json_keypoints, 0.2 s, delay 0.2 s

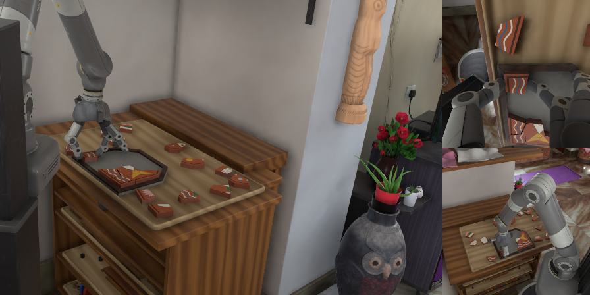R 439 -96 45, -3 5 -100, 63 -77 -6, 42, tips 0 -35 176, 30 112 167, 0 31 178, -30 112 166. Base. Camera -999 -486 706, 92 -2 -38, 3 -99 10
{"arm": {"points": [443.0, -101.7, 164.9, 419.3, -71.9, 46.9, 458.8, -120.0, 43.3], "thumb": [0.0, -34.5, 175.8], "index": [30.3, 111.7, 166.7], "middle": [0.0, 31.2, 178.0], "ring": [-30.3, 112.1, 166.4]}, "base": [0.0, 0.0, 0.000]}

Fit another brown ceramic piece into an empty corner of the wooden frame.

{"arm": {"points": [443.1, -101.7, 167.2, 417.7, -69.8, 49.4, 460.7, -122.1, 45.5], "thumb": [0.0, -37.9, 175.9], "index": [30.3, 111.4, 166.9], "middle": [0.0, 34.7, 178.4], "ring": [-30.3, 112.2, 166.3]}}
